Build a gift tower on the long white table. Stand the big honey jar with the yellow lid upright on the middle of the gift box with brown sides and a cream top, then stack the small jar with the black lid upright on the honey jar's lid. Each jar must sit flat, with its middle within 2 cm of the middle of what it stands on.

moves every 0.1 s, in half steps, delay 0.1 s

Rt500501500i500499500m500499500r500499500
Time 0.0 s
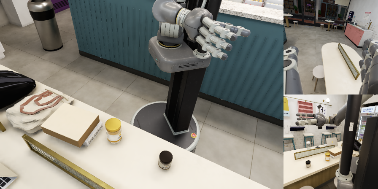C543 R575569393576507435436488424152t500408676i530590678m500590678r470590678e547512518

R487504498502502499500t500509500i500491500m500491500r500491500
R465512496506506500500t500512500i500488500m500488500r500488500
R438522492511514500500t500511499i500489499m500489499r500489499
R418530489515520501500t500508499i500490499m500490499r500490499
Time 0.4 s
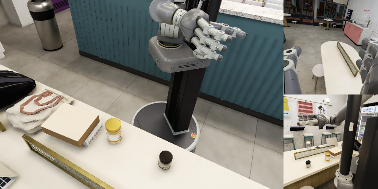C543 R570571392573509433433491426139t500417677i530580679m500580679r470580679e546511517

R411536489520522502500t500507500i500489500m500489500r500489500
R407538488522524503500t500506500i500495500m500495500r500495500
R409540489522528503500t500507500i500495500m500495500r500495500
R414540492522528503500t500504500i500499500m500499500r500499500
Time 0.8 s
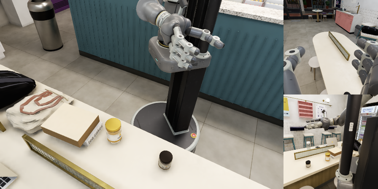C543 R550580389561521423421500438121t500425676i530570678m500570678r470570678e546511516

R420542494524528502500t500502501i500495500m500495500r500495500
R423542493524530502500t500500499i500498500m500498500r500498500
R428544495525530504500t500503499
R432544499525528504500t500508500i500496500m500496500r500496500
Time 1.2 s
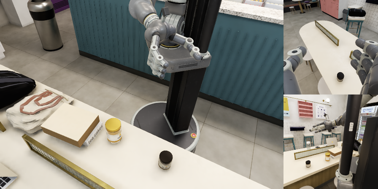C543 R531590388543535417410509457115t500428676i530566678m500566678r470566678e546511515

R434546498524528502500t500503500i500501500m500501500r500501500
R435550497524530502500i500501500m500501500r500501500
R438552498525530504500
R441552502523528505500
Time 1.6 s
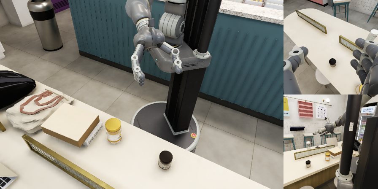C543 R516601387525551418403514479111t500432676i530566678m500566678r470566678e546511513

R443554501522528503500
R444558503524530502500
R446562504525530504500
R449566505525528504500
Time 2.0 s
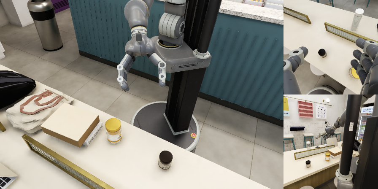C543 R503614388507566425401514503111t500432676i530566678m500566678r470566678e543511508

R450570507524528502500
R450576509524528502500
R456580513524528502500
R460582514522526503500
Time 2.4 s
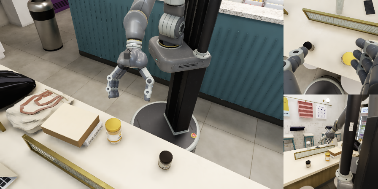C543 R491630390492578438404511526112t500432676i530566678m500566678r470566678e537512498

R463586515520526503500
R466592518520524503500
R471588519518520504500
R477578519516516503500
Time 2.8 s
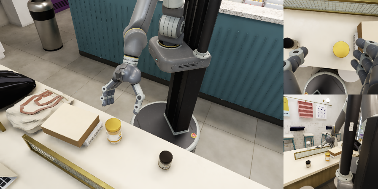C543 R482649394480586454411504544112t500432676i530566678m500566678r470566678e531515484

R484562516511512500500
R492544513
R495526510
hold
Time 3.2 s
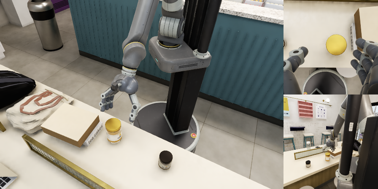C543 R479662397477589461414500551112t500432676i530566678m500566678r470566678e527519472

hold
hold
R500500500
R493510498t500505500i500495500m500495500r500495500
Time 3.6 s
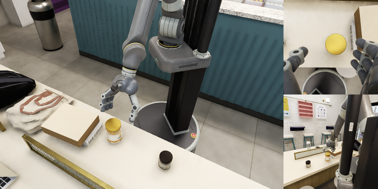C543 R479662397477589460414500551112t500432676i530566678m500566678r470566678e525519472

R482528491500502500500
R473550488500504500500i500495500m500495500r500495500
R470570487500504500500i500497500m500497500r500497500
R475574490498504501500
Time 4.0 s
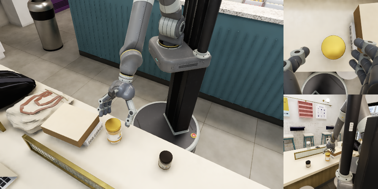C543 R475670396476589461415500552103t500436676i530562678m500562678r470562678e518523468

R485570495t500499500
R493556498t500502500i500497500m500497500r500497500
R497540499i500499500m500499500r500499500
R500524500t500504500i500498500m500498500r500498500
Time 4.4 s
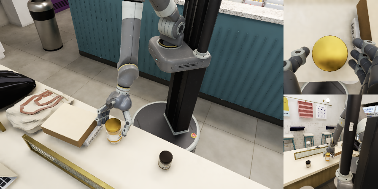C543 R471685394476589461416500554100t500436676i530560678m500560678r470560678e501533462

Rt500501500i500501500m500501500r500501500
hold
hold
hold
Rt500508500i500491500m500491500r500491500
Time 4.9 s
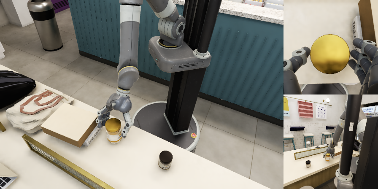C543 R471687394475589461416500554099t500438676i530560678m500560678r470560678e498536462

Rt500512500i500488500m500488500r500488500
Ri500488500m500488500r500488500
Rt500508500i500488500m500488500r500488500
Rt500505500i500488500m500488500r500488500
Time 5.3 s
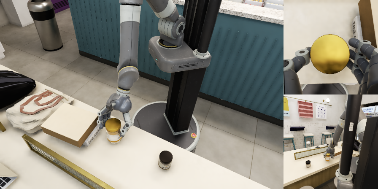C543 R471687394475589461416500554078t500448676i530549678m500549678r470549678e498536462

Rt500510500i500489500m500489500r500489500
Rt500499500i500495500m500501500r500495500
Rt500503499i500499500m500498500r500499500
Rt500512498i500496499m500492499r500496499
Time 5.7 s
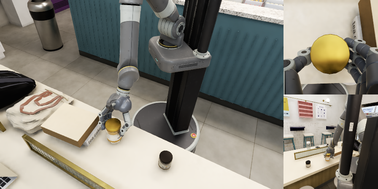C543 R472687394475589461416500554071t500450676i530538678m500544678r470538678e498535462

Rt500522496i500492498m500487498r500492498
R500494500t500524495i500490498m500485497r500490498
R500480500t500525495i500489498m500481497r500489498
R500460500r500489498
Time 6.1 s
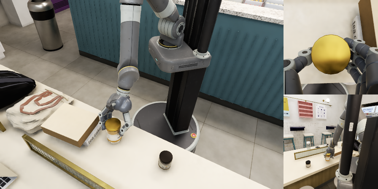C543 R472686394476589461416500554068t500453676i530536677m500544678r470536677e499535461

R501442502
R501436502
R500444500
R500462500
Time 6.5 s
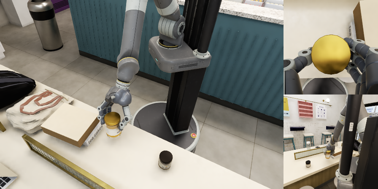C543 R472675394476589461416500554067t500453676i530535677m500544678r470535677e508528465

R500482500
hold
hold
R489476504500502500500
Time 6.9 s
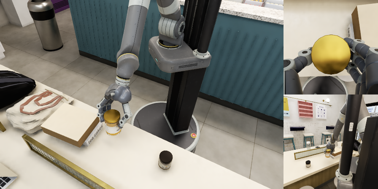C543 R472672394476589461416500554067t500453676i530535677m500544678r470535677e513526466

R475454507500506500500
R456436507500510500500
R439432509501514502500
R421438511501516502500
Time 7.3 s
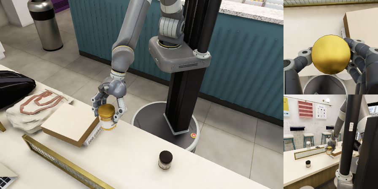C543 R466664395474589462418501557067t500453676i530535677m500544679r470535677e521523467

R410454515500518500500e502504493
R400472516500520500500
R397486515501520502500
R399498514501516502500
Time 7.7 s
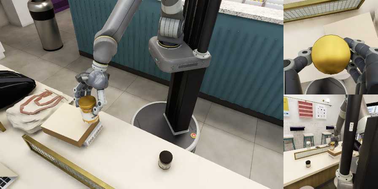C543 R444654398469589467428501569067t500453676i530535677m500544679r470535677e523523465

R403506515499514503500
R416514515499512503500
R436520510
R460524506500502500500
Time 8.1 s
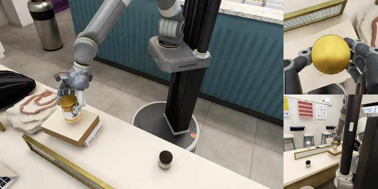C543 R424657401465589470435500576067t500453676i530535677m500544679r470535677e514529459

R477520506
R492508503
hold
R503496501
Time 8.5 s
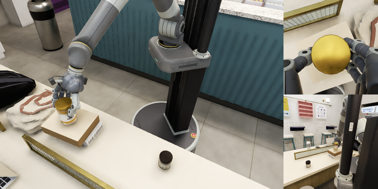C543 R419661402466589470435500576067t500453676i530535677m500544679r470535677e507533457

hold
hold
R503500501
R503504501
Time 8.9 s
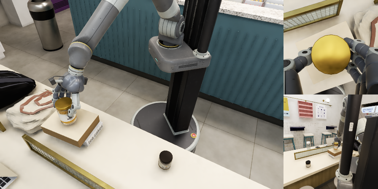C543 R419661402465589470435500576067t500453676i530535677m500544679r470535677e507533458

R503508501
R502508499
R503506501
R501506502
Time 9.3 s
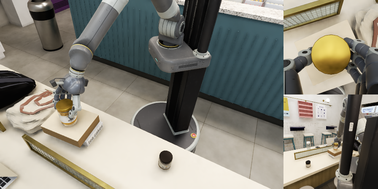C543 R419664401465589470435500576067t500453676i530535677m500544679r470535677e506534457

R501508502
R501496502
hold
hold
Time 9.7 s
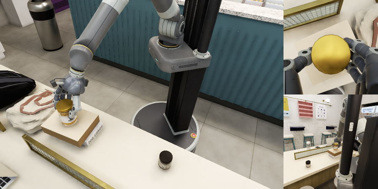C543 R419664402465589471435500576067t500453676i530535677m500544679r470535677e506534457

hold
Rm500480496
hold
R500500500t500518497i500492498m500485497r500493499
Rt500506500i500497500m500495500r500497500
Rt500499500i500501500m500501500r500501500
Rt500498500i500502500m500502500r500502500
Rt500497500i500503500m500503500r500504500
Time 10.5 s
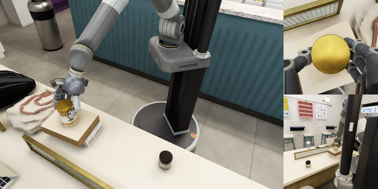C543 R419664402465589471435500576071t500451676i530537678m500546679r470536678e506534457

Rt500496500i500504500m500504500r500505500
Rt500488500i500518500m500511500r500519500
Ri500518500
Rt500494500m500507499
hold
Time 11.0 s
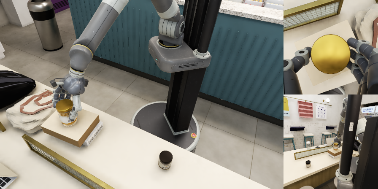C543 R419664402465589470435500576089t500442676i530550678m500554679r470551678e506534457

Rr500502500
hold
hold
R509482507t500495500i500507500m500506500r500506500
R519460517
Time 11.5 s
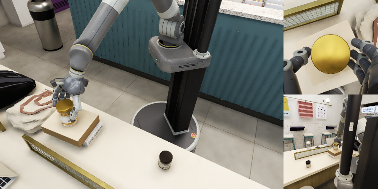C543 R419663402465589470435500576093t500441676i530556678m500557678r470556678e506534457

R533440522t500495500
R546434522500498500500i500502500
R561444510500494500500
R575464497500490500500
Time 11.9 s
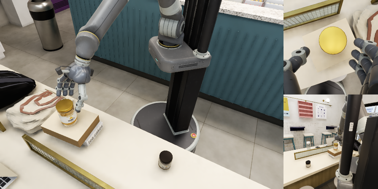C543 R428650406465589469434500575103t500436676i530562678m500562678r470562678e515526464

R587490482502486499500
R595508469502482499500
R599518463500480500500
R599520463500478500500
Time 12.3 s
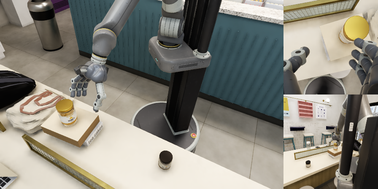C543 R447649401469588466426500567103t500436676i530563678m500562678r470562678e525521470

R597520464499478498500
R599520461499476498500
R597520464500476500500
R597520464500474500500
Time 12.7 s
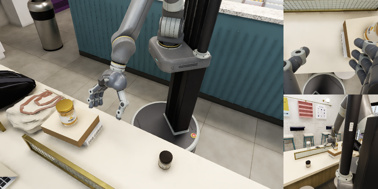C543 R467653394474588461416500555103t500436676i530563678m500562678r470562678e529519471

R599520461499474498500
R597520462499476498500
R599520463499474498500
R599520461499476498500
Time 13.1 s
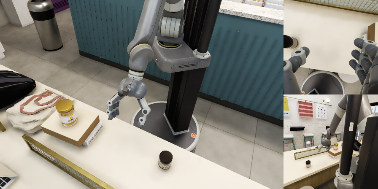C543 R492658384483589457406500535103t500436676i530563678m500562678r470562678e531520470

R594524461498478501500
R595528458498478501500
R594532459499480498500
R588534461499482498500
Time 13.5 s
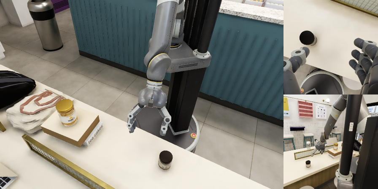C543 R513664375491588454402499519104t500436676i530563678m500562678r470562678e533522464

R575536465499486498500
R559534469500488500500
R541528477
R526520484497498499500
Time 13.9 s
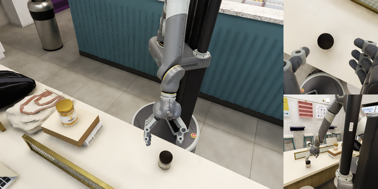C543 R529672368496589454400500509104t500436676i530563678m500562678r470562678e536527454

R513510493
hold
hold
hold
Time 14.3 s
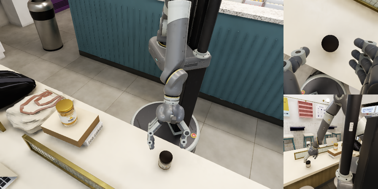C543 R531674366496588453400500509104t500436676i530563678m500562678r470562678e536529451

R499514490t500510500i500491500m500491500r500491500
R498532482t500513500i500488500m500488500r500487500
R498550475i500488500m500488500
R498558475t500504500i500499500m500499500r500499500
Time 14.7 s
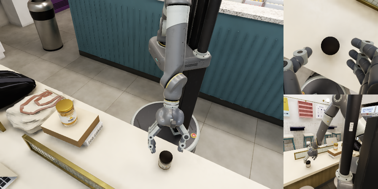C543 R531679364496588453400500509086t500444676i530554678m500554678r470553678e534532448

R497556480t500495499i500497500m500497500r500498500
R498550488t500502499
R501538496t500504500i500493500m500493500r500493500
R501524497t500503500i500498500m500498500r500499500
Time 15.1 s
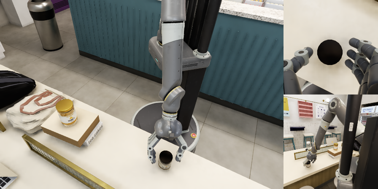C543 R531691360496588453400500509082t500445676i530550678m500550678r470550678e529542438

R500512500t500506500i500497500m500497500r500497500
Rt500501500i500501500m500501500r500502500
hold
hold
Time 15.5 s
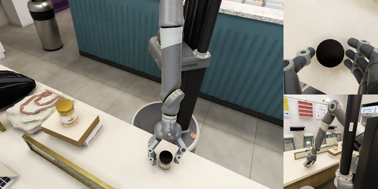C543 R531694360496588453400500509075t500449676i530548678m500548678r470548678e527544436

R500500500t500508500i500491500m500491500r500491500
Rt500512500i500488500m500488500r500488500
Rt500512500i500488500m500488500r500488500
Rt500512500i500488500m500488500r500488500
Rt500502500i500499500m500499500r500499500
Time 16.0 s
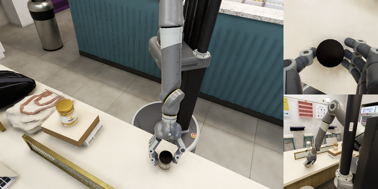C543 R531694360496588453400500509057t500458676i530538678m500538678r470539678e526544436

Rt500508498i500498499m500497499r500498499
Rt500516496i500496499m500492498r500496499
Rt500522494i500491498m500488497r500491498
R500492500t500519494m500486497
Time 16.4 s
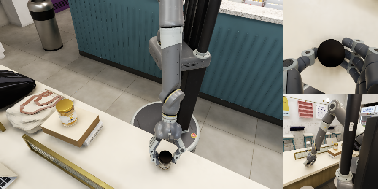C543 R531694360496588453400500509052t500462675i530533677m500538678r470534677e526544436

R500480500t500521494i500490498m500479496r500491498
R500462500i500490498m500477495
R499446503m500476495r500493499
R498440501m500477495r500494499
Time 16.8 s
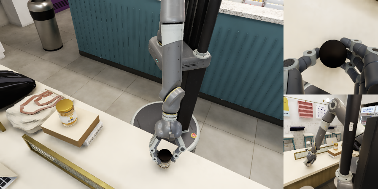C543 R531690360496588453400500509050t500466675i530529677m500539678r470528676e529541439

R500448500i500492498
R500464500
R500484500
hold
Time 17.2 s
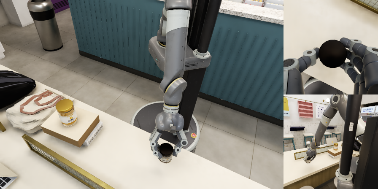C543 R531679360496588453400500509050t500465675i530528677m500539678r470528677e535534445

hold
hold
R480490509500502500500
R459480516500506500500
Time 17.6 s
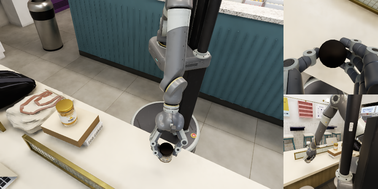C543 R531679360496588453400500509050t500465675i530528677m500539678r470528677e535534445

R437472524500510500500
R423466529501514502500
R416462532501516502500t500519495i500493498m500478495r500496499
R415462534502516499500
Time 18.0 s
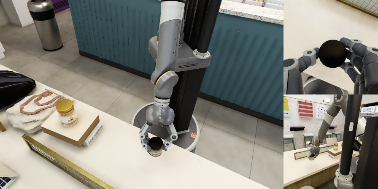C543 R518673364492588453401500516050t500465675i530528677m500539678r470528677e532530451

R411462536500518500500
R412462533501520502500
R415462534503522501500
R416462532503522501500
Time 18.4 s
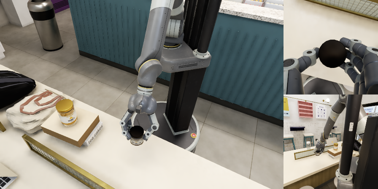C543 R498665372486588455404500529050t500465675i530528677m500539678r470528677e530525459

R414462532501522502500
R412462533501522502500
R412462533501522502500
R414462532501522502500
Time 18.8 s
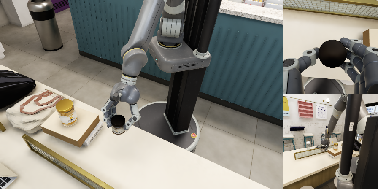C543 R478657379478589459411499545050t500465675i530528677m500539678r470528677e533523462

R414462532501522502500
R412462533501522502500
R412462533503522501500
R414464532503520501500
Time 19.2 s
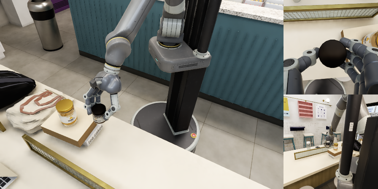C543 R459648387471588463420498559050t500465675i530528677m500539678r470528677e533522464

R414462532501518502500
R412462533501518502500
R412466533501516502500
R418476531501514502500
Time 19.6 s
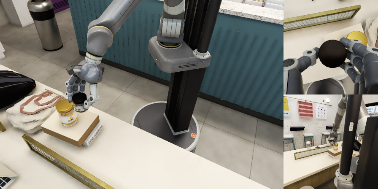C543 R439640394466589469429498570050t500465675i530528677m500539678r470528677e530523462

R427490528501510502500
R440502523500506500500
R459514516
R478518510
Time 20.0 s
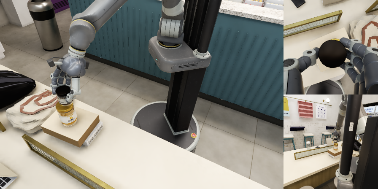C543 R423638400464589472435497576050t500465675i530528677m500539678r470528677e523526460

R493510505
R498500501
hold
hold
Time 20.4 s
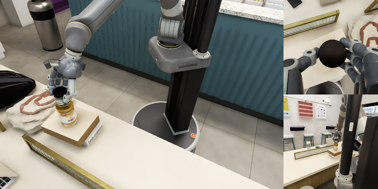C543 R420641401464589472435497576050t500465675i530528677m500539678r470528677e520527459

R501500502
R503504501
R501508502
R500508500
R502508499
